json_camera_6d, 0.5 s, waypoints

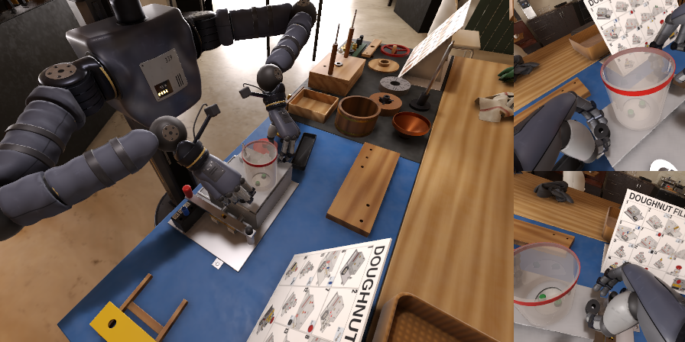R -40 48 609, 29 43 86, 72 49 -49, 36, tips 15 23 124, 24 73 125, 6 73 125, -10 40 66, -22 39 59. L 57 -45 719, -19 80 57, -66 -54 53, 18, tips 15 -31 124, 24 -63 125, 6 -64 124, -10 -43 56, -22 -42 51. Base. Camera 625, -5 -66 -75
{"right": {"position": [-0.040, 0.048, 0.609], "rotation": [0.629, -0.758, 0.170, 0.723, 0.491, -0.487], "gripper": 0.036, "thumb": [0.015, 0.023, 0.124], "index": [0.024, 0.073, 0.125], "middle": [0.006, 0.073, 0.125], "ring": [-0.010, 0.040, 0.066], "little": [-0.022, 0.039, 0.059]}, "left": {"position": [0.057, -0.045, 0.719], "rotation": [-0.730, 0.277, -0.625, -0.657, -0.538, 0.529], "gripper": 0.018, "thumb": [0.015, -0.031, 0.124], "index": [0.024, -0.063, 0.125], "middle": [0.006, -0.064, 0.124], "ring": [-0.010, -0.043, 0.056], "little": [-0.022, -0.042, 0.051]}, "base": [0.000, 0.000, 0.000]}

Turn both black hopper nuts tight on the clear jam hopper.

{"right": {"position": [-0.039, 0.060, 0.622], "rotation": [0.628, -0.759, 0.173, 0.725, 0.489, -0.486], "gripper": 0.038, "thumb": [0.015, 0.020, 0.125], "index": [0.024, 0.073, 0.125], "middle": [0.006, 0.073, 0.125], "ring": [-0.010, 0.040, 0.066], "little": [-0.022, 0.039, 0.059]}, "left": {"position": [0.058, -0.045, 0.719], "rotation": [-0.730, 0.278, -0.625, -0.657, -0.538, 0.528], "gripper": 0.004, "thumb": [0.015, -0.034, 0.123], "index": [0.024, -0.061, 0.124], "middle": [0.006, -0.063, 0.123], "ring": [-0.010, -0.042, 0.056], "little": [-0.021, -0.041, 0.051]}, "base": [0.000, 0.000, 0.000]}
